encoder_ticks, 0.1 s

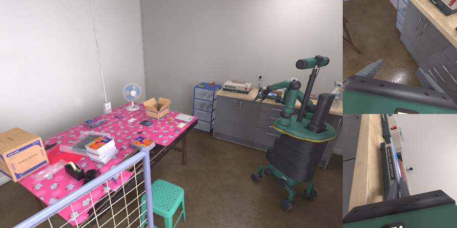R joints -12 50 -31 111 7 -65 -69, 702 -372 979, 96 -29 0, 0 0 100, 6. L joints -2 -9 2 126 1 27 -1, 489 163 1042, 57 -4 -82, -8 -100 0, 110. Torso joints 556. Base. Camera -1130 1971 1865, 84 -34 -41, -38 -93 0
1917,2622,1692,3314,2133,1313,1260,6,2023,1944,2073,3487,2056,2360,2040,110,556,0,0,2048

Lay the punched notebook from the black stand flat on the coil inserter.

1919,2630,1694,3311,2137,1305,1262,0,2023,1943,2073,3487,2057,2360,2040,110,556,0,0,2048
